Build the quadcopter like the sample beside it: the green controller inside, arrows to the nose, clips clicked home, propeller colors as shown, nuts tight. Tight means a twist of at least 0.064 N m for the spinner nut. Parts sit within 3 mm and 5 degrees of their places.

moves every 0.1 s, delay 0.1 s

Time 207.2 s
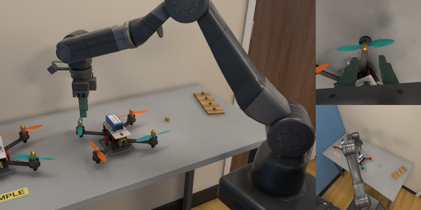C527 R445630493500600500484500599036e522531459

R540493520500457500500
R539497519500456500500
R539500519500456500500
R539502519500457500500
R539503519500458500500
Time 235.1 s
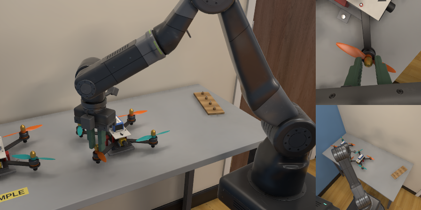C527 R460640454501600500595499469022e531523441

R501499500500441501500
R501499500500454500500
R501500500500478500500
hold
hold
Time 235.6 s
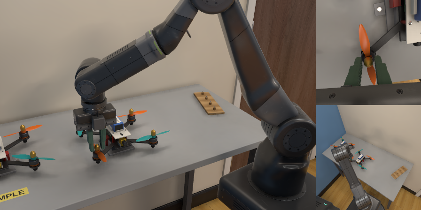C527 R460640454501600500591500542022e531523441

hold
R501499500500500500487
hold
hold
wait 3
R501499501500514500495
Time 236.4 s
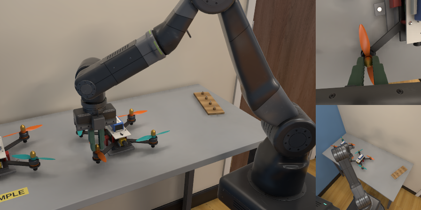C527 R460640454500600500591500542014e531523441

R501499500500537500500
R501499500501553500500
R501499500500558500500
R502499500500559500500
R502499500500560500500
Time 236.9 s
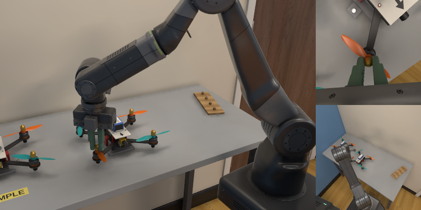C527 R460640454500600500596500474014e531523441

R502499500500559500500
R502499500500559500500
R502499500500559500500
R502499500500559500500
R502499500499559500500
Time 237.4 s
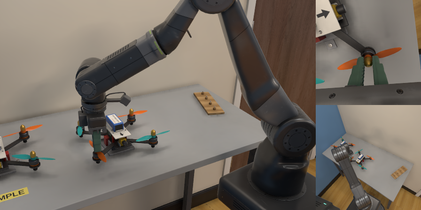C527 R460640454500600500518500402014e531523441

R502499500499559500500
R502499500500560500500
R502499500500560500500
R502499500499559500500
R502499500499559500500
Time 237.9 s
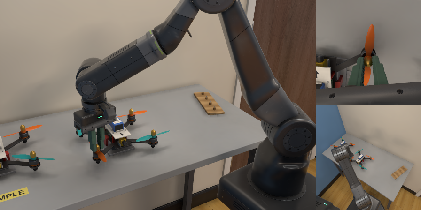C527 R460640454499600500419500442014e531523441

R501499500500559500500
R501499500500559500500
R501499500500559500500
R501499500500559500500
R501499500500559500500
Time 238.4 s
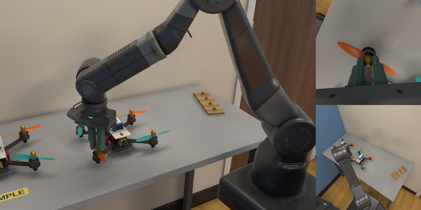C527 R460640454500600500412500548014e531523441

R501499500500559500500
R501499500500546500500
R501499500500522500500
hold
hold
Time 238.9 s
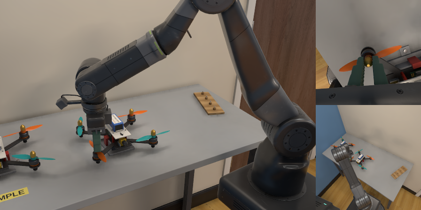C527 R460640454500600501479499598014e531523441

R501498500500500500510
R501498500500500500508
hold
hold
R501499500500496500500
R501500500500475500500
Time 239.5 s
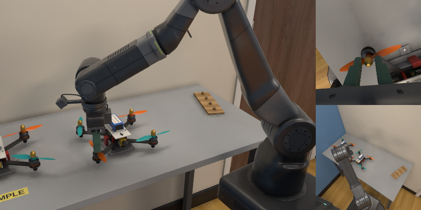C527 R460640454500600501479499598022e531523441

R501500500499453500500
R501500500499443500500
R501500501500441501500
R501499500500441501500
R502499500500441500500
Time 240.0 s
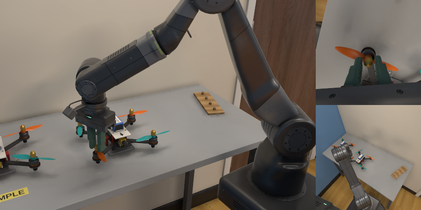C527 R460640455499600500409499542022e531523441

R501499500500441500500
R501500500500441500500
R501499500500441500500
R501499500500441500500
R501499500500441500500
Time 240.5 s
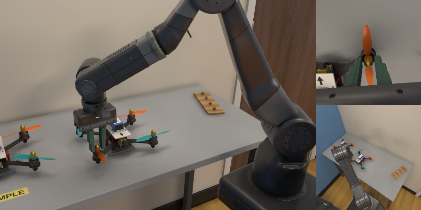C527 R460640454500600500423500437022e531523441

R501500500500441500500
R501499500500441500500
R501499500500441501500
R501499500500441501500
R501499500500441500500
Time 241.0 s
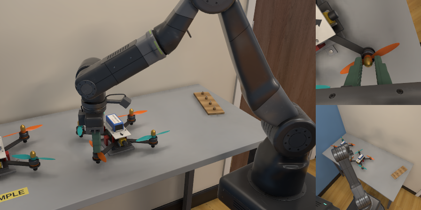C527 R460640454500600499523499403022e531523441

R501499500500440500500
R501500500500440500500
R501499501500441500500
R501499501500441501500
R501499500500441501500
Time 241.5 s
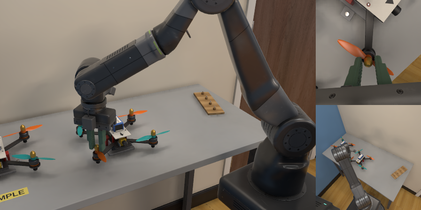C527 R460640455501600500598499479022e531523441

R501499500500445500500
R501499500500466500500
R501500500500488501500
hold
R501499500
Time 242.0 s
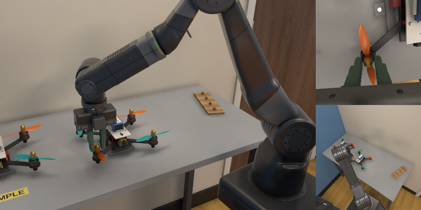C527 R460640454500600500590500543022e531523441

R501499500500501500478
hold
hold
hold
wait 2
R502499500500504500500
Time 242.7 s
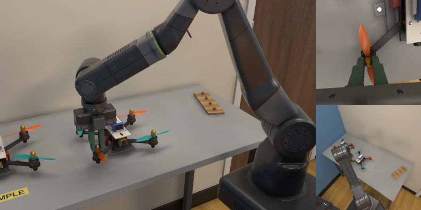C527 R460640454500600500591500542014e531523441

R502499500500525500500
R502499500500547499500
R502499500500557499500
R502499500500559500500
R501499500500559500500
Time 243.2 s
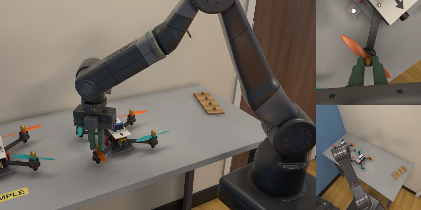C527 R460640454500600500596500473013e531523441

R502499500500559499500
R502499500500559500500
R502499500500559500500
R502499500499559500500
R502499500500559500500
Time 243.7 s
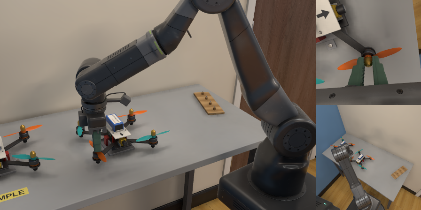C527 R460640454500600500518500402013e531523441

R502499500500559499500
R501499500499559500500
R501499500500559500500
R501499500500559500500
R501499500500559500500
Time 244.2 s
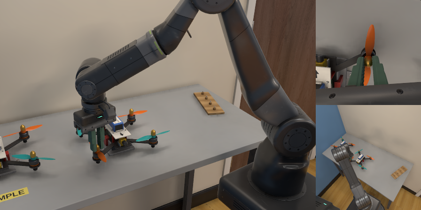C527 R460640454500600500419500441013e531523441

R501499500500559500500
R501499500500560500500
R501499500500560500500
R501499500500559500500
R501499500500559501500
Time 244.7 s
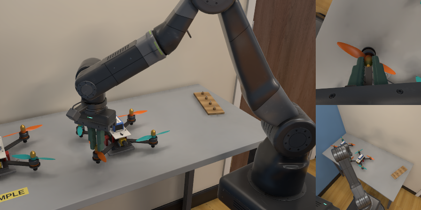C527 R460640454500600500412500548013e531523441

R501499500500559501500
R501499500500555500500
R502499500500535500500
R501499500500513500500
hold
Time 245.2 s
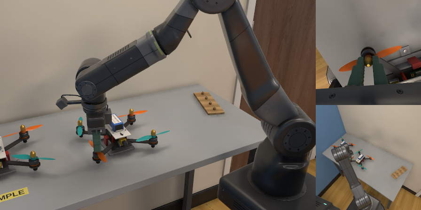C527 R460640454500600500479500598014e531523441

R501499500
R501499500500500500510
R501499500500500500508
hold
hold
hold
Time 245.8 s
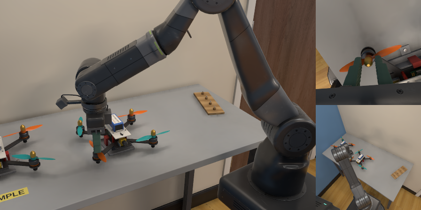C527 R460640454500600501480499598024e531523441

hold
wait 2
R501499500500475500500
R501499500500450500500
R501499500500442501500
R501499500499441500500
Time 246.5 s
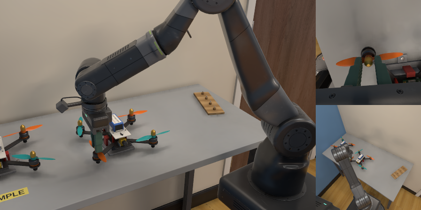C527 R460640454500600501446500584021e531523441

R501499500500441500500
R501500500500445500500
R502499500500466500500
R501499501500488500500
hold
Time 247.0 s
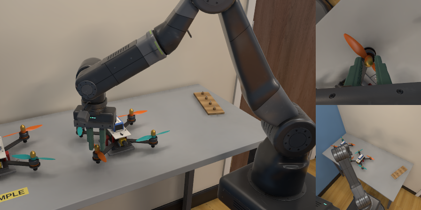C527 R461640454500600500400500504021e531523441

R501500500
hold
hold
R501499500500500500478
hold
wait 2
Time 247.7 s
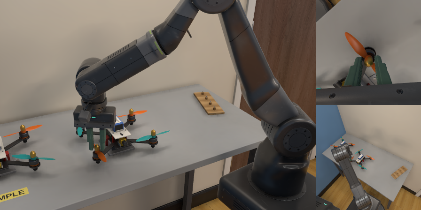C527 R460640454500600500400500502020e531523441

hold
hold
R501499500500514500500
R501499500500537500500
R501499500500554500500
R501499500500559500500
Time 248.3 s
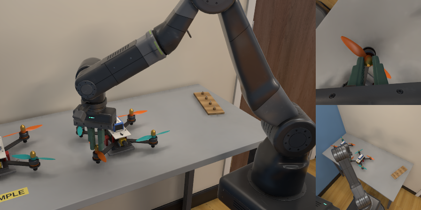C527 R460640454500600500404500527014e531523441

R501499500500560501500
R501499500500560501500
R501499500500546500500
R502499500500522500500
R501499500500506500500
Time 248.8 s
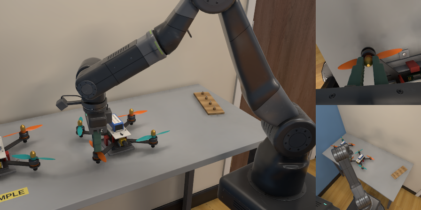C527 R460640454500600500474500597014e531523441

hold
hold
R501499500500500500510
R501499500500500500508
hold
hold
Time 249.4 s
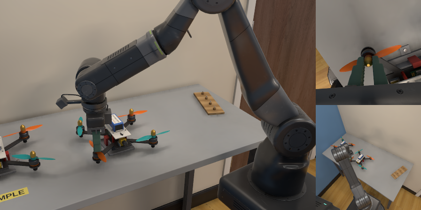C527 R460640454500600501480499598017e531523441

hold
hold
hold
hold
R501500500500488500500
R501500500500479500500
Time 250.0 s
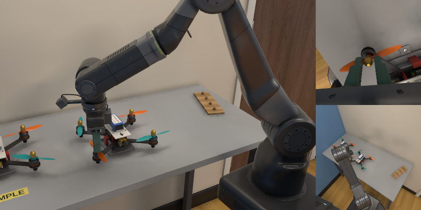C527 R460640454500600500477500597021e531523441

R501499500500485500500
hold
R501499500500499500500
hold
R501500500500500501478
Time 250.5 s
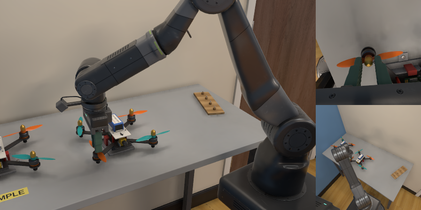C527 R460640454500600500460500592021e531523441

hold
R502499501500500500500
hold
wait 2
R501499500500501500500
R501499500500504500500
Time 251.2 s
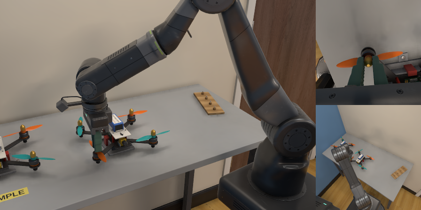C527 R460640454500600500460500592014e531523441

R501499500500508500500
R501499500500510500500
R501499500500509500500
R501499500500507500500
R501499500500506500500
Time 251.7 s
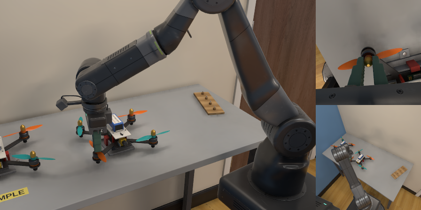C527 R460640454500600500471500596014e531523441

R501499500500505500500
R501499500500503500500
R501499500500502500500
hold
R501499500500501500500
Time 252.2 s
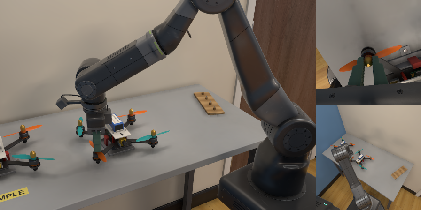C527 R460640454500600500479500598014e531523441

hold
hold
R501499500500500501510
R501499500500500500508
hold
hold
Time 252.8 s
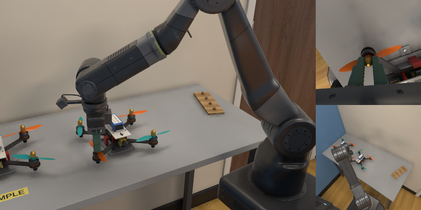C527 R460640454500600500479500598013e531523441

hold
hold
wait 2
R501489500500500501540
R502477501500500501540
R507465507499499504540
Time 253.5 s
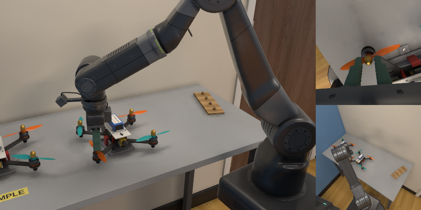C527 R460637454500600500479500598021e532522441

R512459514497498508540
R520458524494495514540
R527461533492492520540
R531467538491492523539
R532473539491492524500
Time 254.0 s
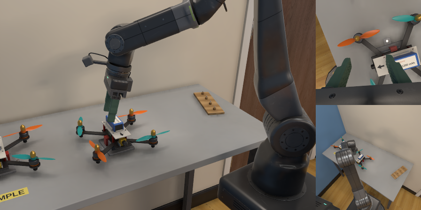C527 R470616467475596489470504595061e555511447

R532479538491491523500
R531483537492492522500
R530486535492492521500
R529488533493492520500
R526490532494493518500
